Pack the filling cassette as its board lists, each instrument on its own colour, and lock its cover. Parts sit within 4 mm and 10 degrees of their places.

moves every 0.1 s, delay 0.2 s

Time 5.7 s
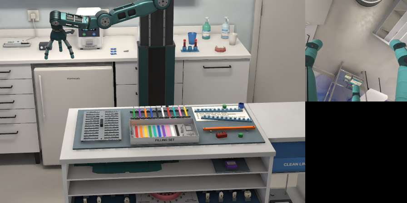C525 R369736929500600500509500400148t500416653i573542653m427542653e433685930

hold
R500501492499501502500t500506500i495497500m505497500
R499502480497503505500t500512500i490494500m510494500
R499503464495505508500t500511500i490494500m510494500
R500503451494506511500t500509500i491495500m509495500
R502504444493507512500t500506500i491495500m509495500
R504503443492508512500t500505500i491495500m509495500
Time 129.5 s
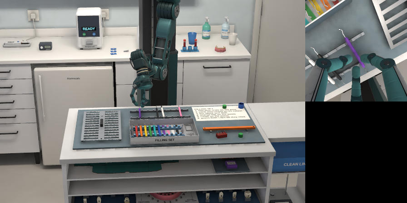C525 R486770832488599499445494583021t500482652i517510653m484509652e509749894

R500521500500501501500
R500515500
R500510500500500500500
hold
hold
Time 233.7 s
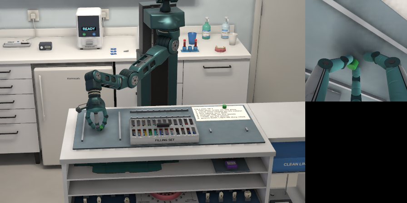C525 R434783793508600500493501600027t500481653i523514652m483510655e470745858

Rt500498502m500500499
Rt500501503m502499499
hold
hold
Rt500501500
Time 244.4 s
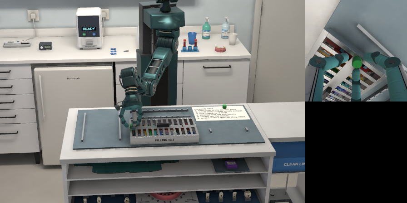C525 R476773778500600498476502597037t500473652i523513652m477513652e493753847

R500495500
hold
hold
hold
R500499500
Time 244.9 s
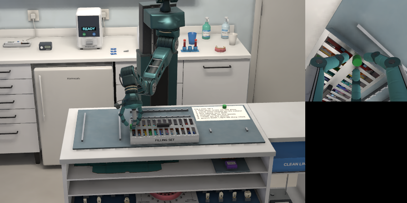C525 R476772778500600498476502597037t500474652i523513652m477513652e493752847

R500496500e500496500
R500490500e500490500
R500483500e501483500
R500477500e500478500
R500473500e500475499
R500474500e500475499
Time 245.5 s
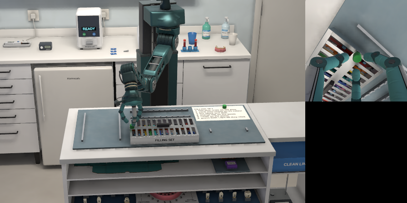C525 R476766778500600498476502597037t500474652i523513652m477513652e493748847

R500475500e500476499
R500479500e501479500
R500479500e501480500
R500481501e501481500
R500480500e501480500
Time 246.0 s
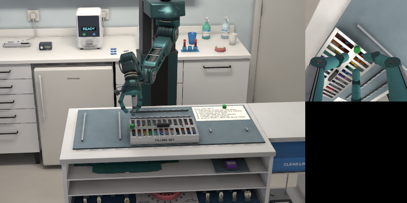C525 R476754778500600498476502597037t500474652i523513652m477513652e493735846

R500480500e501480500
R500480500e501480500
R501480500e501479500
R500478500e501478500
R500477500e500478500
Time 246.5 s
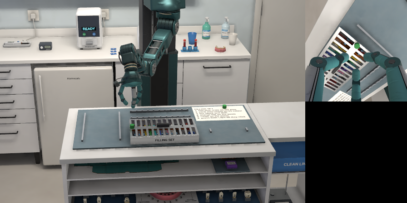C525 R476743778500600498476502597037t500474652i523513652m477513652e493725846

R500479501e500479500
R500478500e501478500
R500478500e501478500
R500481500e501480501
R500488500e501485502
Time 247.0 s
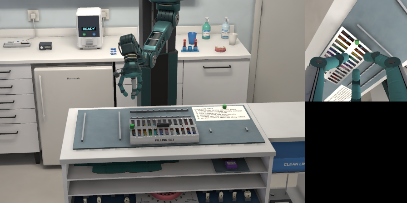C525 R476732778500600498476502597037t500474652i523513652m477513652e493714846

R500494500
hold
hold
hold
hold
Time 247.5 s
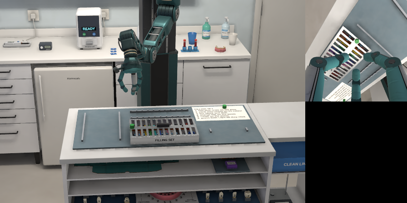C525 R476728778500600498476502597037t500474652i523513652m477513652e493708847

R506501504500499500500
R514503508500497500500
R527508514500494501500
R537511519500491501500
R544514523501489500500
R546514525501489500500
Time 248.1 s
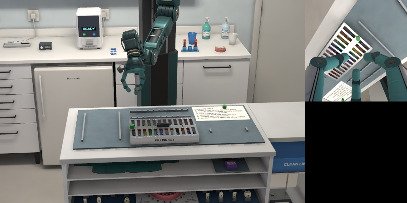C525 R481729781499600498472502596037t500474652i523513652m477513652e496712848

R547514526501489500500
R547514526501488500500
R547514525501488499500
R547514525501489499500
R546514525501489500500
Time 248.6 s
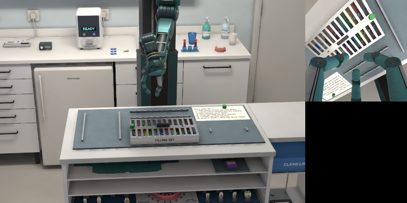C525 R505736793499600498453501589037t500474652i523513652m477513652e508727854

R547514525501489500500
R547515525501488500500
R546514526501488500500
R544514529500489500500
R543514531500490499500
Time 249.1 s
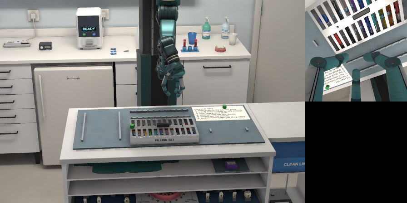C525 R530744806499600499437501577037t500474652i523513652m477513652e521737862

R542514532501489499500
R542513533501489500500
R542513533501489500500
R542513533501490499500
R541513533501490499500
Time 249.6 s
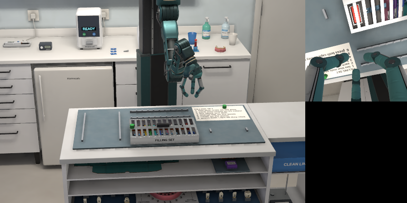C525 R552751821499600499423500563037t500474652i523513652m477513652e531745874

R541513534500489500500
R540514534500489500500
R541514534500489499500
R541513534501490499500
R541513533501490500500
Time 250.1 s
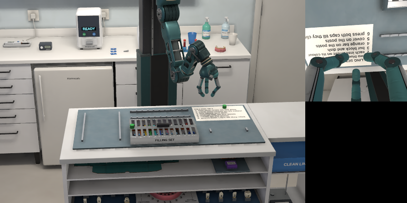C525 R574758838499600499412500547037t500474652i523513652m477513652e539750886

R539514532501490500500
R536514529500491500500
R526512521500494499500
R516510512500496499500
R506506505
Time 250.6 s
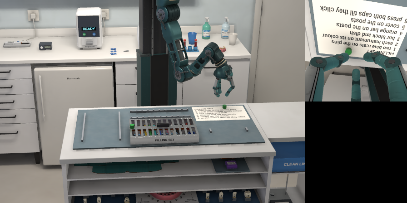C525 R594765854499600499405499531037t500474652i523513652m477513652e545752896

hold
R500500500
hold
R500501500
R500505499i499500500
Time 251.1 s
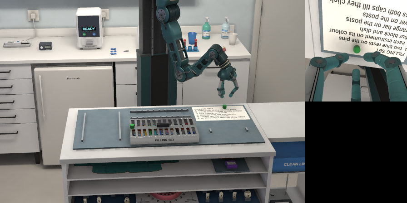C525 R599768858500600499404500528037t500474652i523513652m477513652e545753898

R499512498
R499521497
R499528496501500499500
R499527497
R499523499
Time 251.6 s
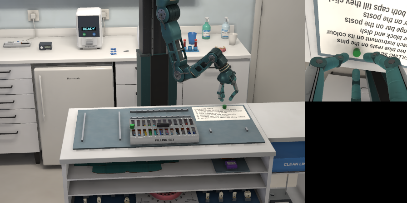C525 R598774857500600500404500528036t500474652i523513652m477513652e543753899

R500516500
R500510501
hold
R500501500
hold
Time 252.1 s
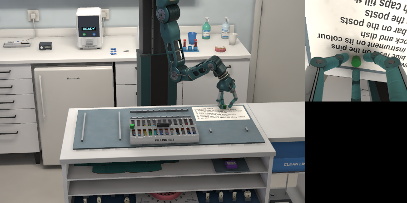C525 R598783857500600500404500528036t500474652i523513652m477513652e539755903

hold
R500500500t500503500i498499500m502499500
R500501500t500505500i496498500m503498500
Rt500505500m504498500
Rt500505500i496498500m504498500
Rt500505500i496498500m504498500
Rt500505500i496498500m504498500
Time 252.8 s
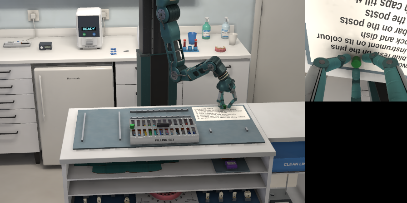C525 R598783856500600500404500528028t500479652i519511652m480512652e539755903

Rt500505500i496498500m504498500
Rt500505500i496498500m504498500
Rt500501500i499499500m501500500
Rt500507496i490494495m509495495
Rt500515492i482489489m518490489
R500499500t500519489i476486484m523487485
